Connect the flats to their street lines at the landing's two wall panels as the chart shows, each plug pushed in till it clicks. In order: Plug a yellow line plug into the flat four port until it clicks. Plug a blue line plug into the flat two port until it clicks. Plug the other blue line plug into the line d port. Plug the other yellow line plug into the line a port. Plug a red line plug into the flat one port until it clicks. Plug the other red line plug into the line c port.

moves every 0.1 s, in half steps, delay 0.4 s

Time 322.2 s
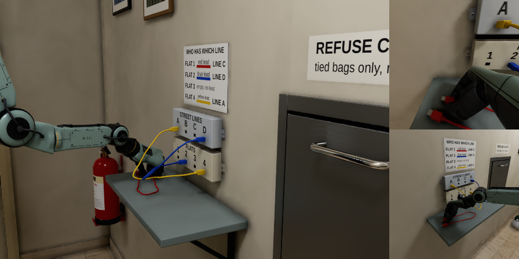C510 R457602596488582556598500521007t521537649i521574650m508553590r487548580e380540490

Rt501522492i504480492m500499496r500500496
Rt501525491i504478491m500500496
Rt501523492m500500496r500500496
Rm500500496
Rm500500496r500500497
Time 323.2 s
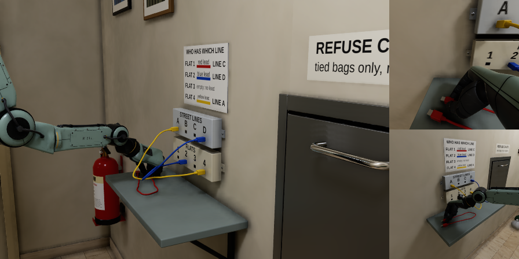C510 R457602596488582556598500521001t521541649i522570650m508553582r487548573e380540490

R493476491500528500500t501514496i502487496m500501497
R494482490500534500500t501516495i502485495r500501498
R496484491501538498500t501519494i502481493r500502499
R496486491500542500500t502521492i504479491
R497488489500546500500t502523492i504478491
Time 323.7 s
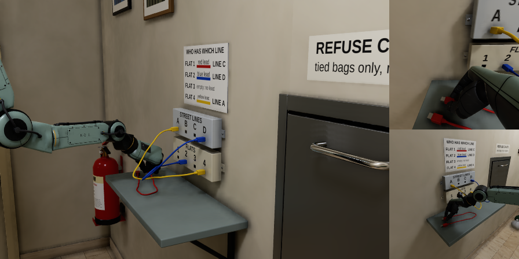C510 R456598594494582557599500510002t521541649i522570650m508553577r487550569e377541488

R499486490500550500500
R500486488500556500500
R500484488498560499500
R502484489498560499500
R503484490500560500500
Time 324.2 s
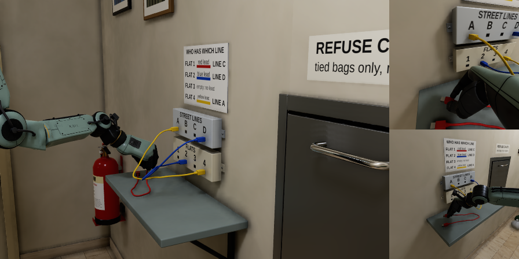C510 R456594591517582555596500470002t520541649i522570650m508554575r487552568e374540491

R507482488499560502500
R515474486499560502500
R526466483497558501500
R544466473497540501500
R561472459499516502500
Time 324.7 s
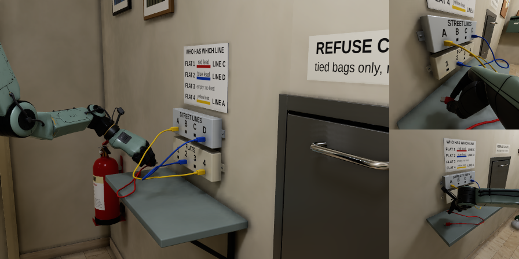C510 R458589587545581538565500424002t520541649i521570650m508554575r487552568e378534509

R558484457t503522492i504479492
R540494468t501515495i503485495r500500499
R521502484t500513496i502487496
Rt500510497i501490497
hold
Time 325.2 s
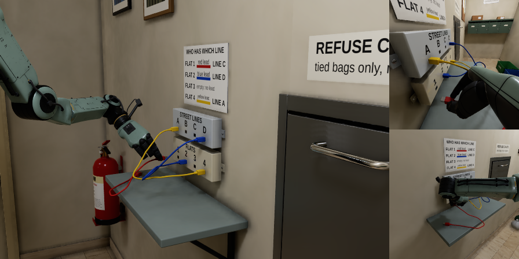C510 R470582578555581520534500406002t520541649i522570650m508554575r487552568e387528517

Ri501489496
hold
hold
hold
R500500500
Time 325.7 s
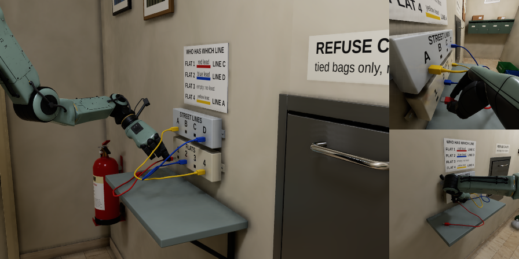C510 R473582575555581520534500406002t520541649i522571650m508554575r487552567e388528516

hold
hold
hold
hold
hold
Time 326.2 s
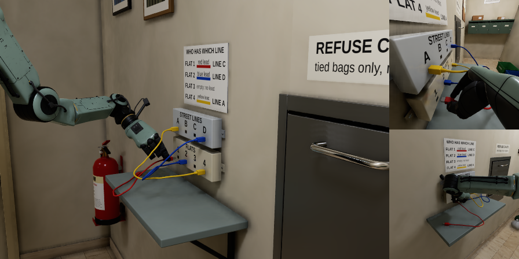C510 R474582575555581520534500406002t520541649i521571650m508554575r487552567e388528516

hold
hold
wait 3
R502500501
R507498504501504503500
R513498505501506503500
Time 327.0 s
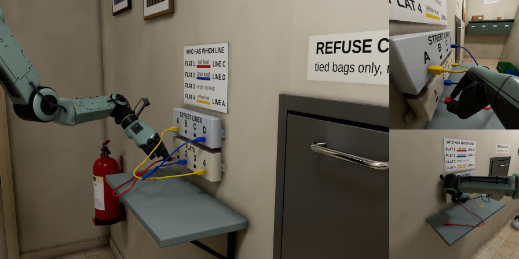C510 R474582575555581520534500406002t520541649i521571650m508554575r487552567e388528516

R515498506501504503500t501512497i502488497r500500501
R510498506t501511497i502489497
R505498503t501512496i502488496
R503496502t501515496i502485495
R505500503t502517495i503483494
R504506505498500499500t502519494i503481493
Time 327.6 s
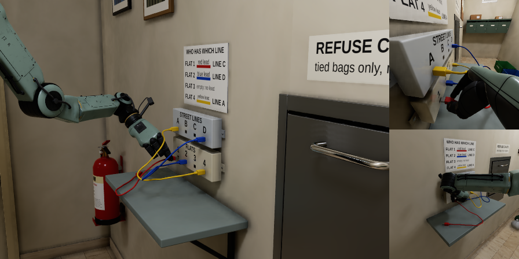C510 R476581576554582518531501405002t520541649i521571650m508554575r487552567e390525519

R505504508493500496500t503521493i504479492
R505500508490500497500t503523492i504477491
R507498504505500503500
R511500502520500509500
R511500502510498503500
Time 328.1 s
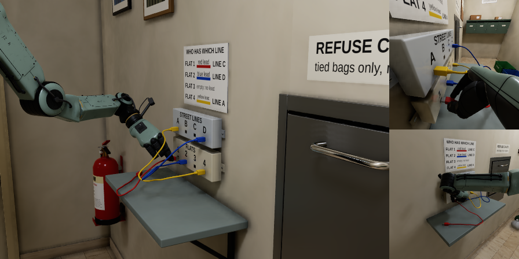C510 R476582576555582516531498405002t518542648i521570650m508554575r487552568e391524521

R509500505495498497500
R507502509492498498500
hold
hold
hold
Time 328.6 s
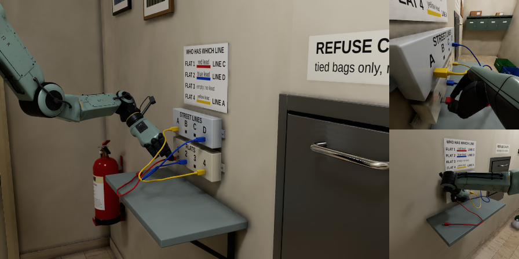C510 R477581576554582519531502405001t518542648i521570650m508554575r487552568e391525520

R503500502
R497500501
R492502498
R489500496
Rt503517495i503483494r500500499
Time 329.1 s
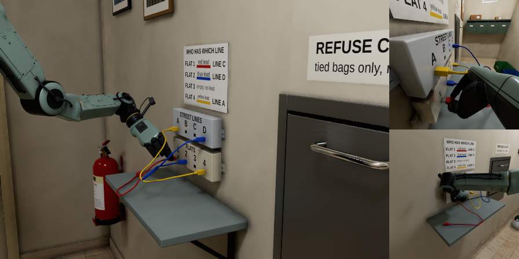C510 R477581576554582518531501405001t518542648i521570650m508554575r487552568e391525520

Rt502510497i502489497
hold
Rt502511497
Ri502488496
hold
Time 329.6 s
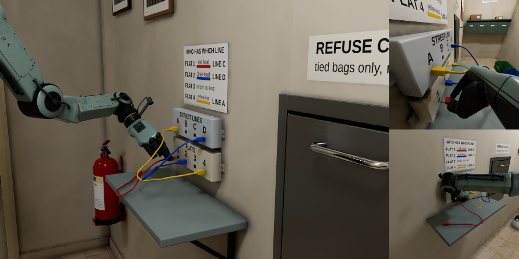C510 R475581576554582518532501405002t519541649i521571650m508554575r487552567e390526519

hold
R502502501503502495500
R505504503504502493500
R506502501503502495500
R506496501
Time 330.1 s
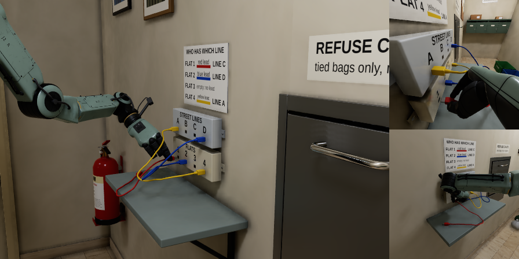C510 R475581576554582518532501405002t519541649i522571650m508554575r487552567e390526519

R506494501500500500500
hold
R502500501
R502506501
R502508501
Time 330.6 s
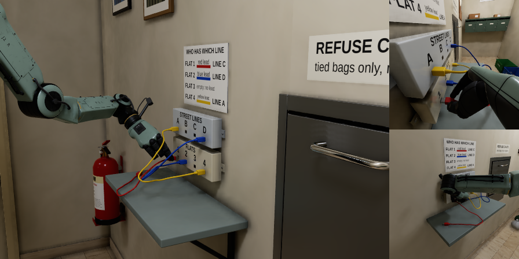C510 R477581576557579520530502405002t518541649i522570650m508554575r487552567e390526519

R502506501t503514496i502486496r500500501
R503500502495500497500t503516495i502484494
R504496505489500496500t503518494i503481493
R503498506487500495500t503521493i503479492
R504500505487500495500t504523492i504477491
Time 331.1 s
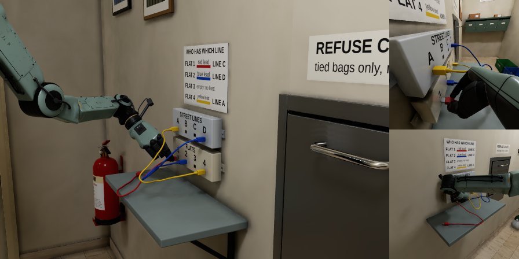C510 R477582577557579520530501405002t518541649i522571650m508554575r487552567e390525520

R506500501502500501500t504523492i503476491
R507500500520500509500
R509500496527500514500
R508500495525498512500
R506502501505498503500
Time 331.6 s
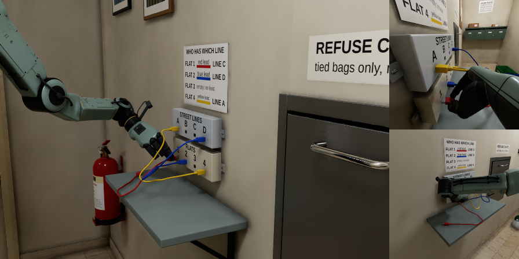C510 R477582577560579514530494405001t517542648i522571651m508554575r487552568e391523523

R503502506485500494500
R502500508485500494500
hold
hold
R503500502
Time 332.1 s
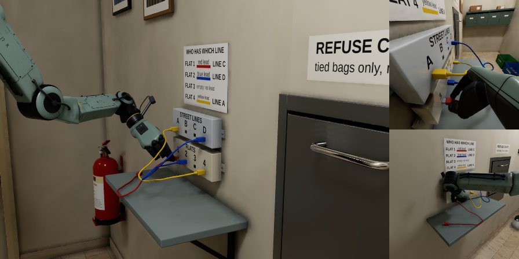C510 R477582577556580522531505405001t516542648i521570651m508554575r487552568e391526519

hold
hold
hold
R503502506488500493500
R504502509478500490500
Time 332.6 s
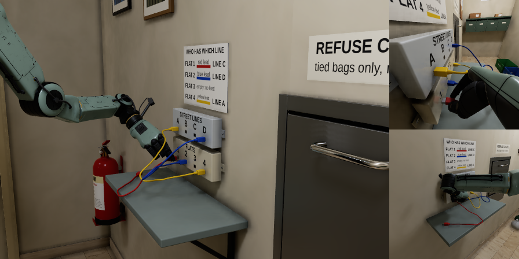C510 R477582577557580520531502405001t516542648i521571651m508554575r487552568e391525520

R506500506494500499500
R509500501517500507500
R511502497527500514500
R511500497525500512500
R508500502505500503500
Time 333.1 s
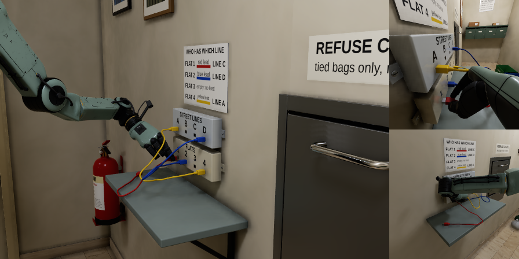C510 R477582577560579514530494405000t517543648i521571651m508554575r487552568e391523523

R506502510485498494500
R503502511485498494500t507523492i505475490
R505502508495500497500
hold
hold
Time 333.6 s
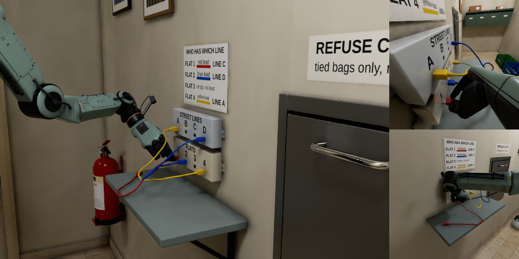C510 R478582577556580522530504405000t515543648i521571651m508554575r487552568e391525519

R505500503
R497500501
R490500497
R486500492
R484498491
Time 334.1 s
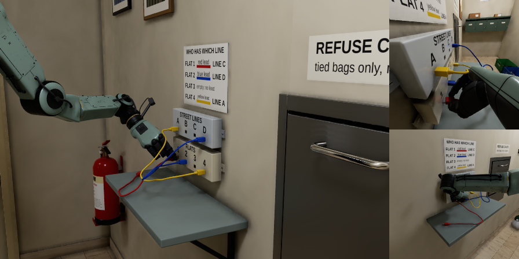C510 R478582577557580520530502405000t518544648i528571651m508554575r487552568e391525520

R487498495
Rt505515495i497481493r500500499
Rt505509498i495488496
R503502499
R501500498
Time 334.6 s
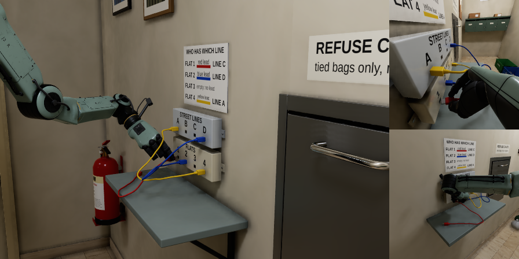C510 R475582576557580520530502405000t515544648i528570651m508554575r487552568e389527518

Rt504512497i501486496
hold
hold
R506496501502500504500
R510490503504500505500
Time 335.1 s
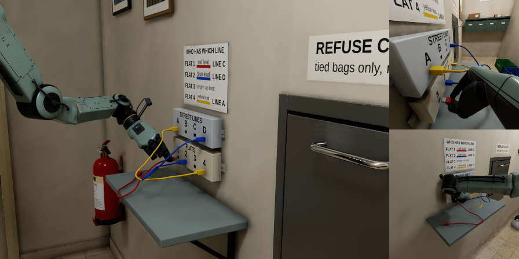C510 R475582576557580520530502405002t517541649i521571651m508554575r487552567e389527518

R508490502
R506494501502500501500
R503494502t503514496
hold
R503500502t504516496i503484495r500500501
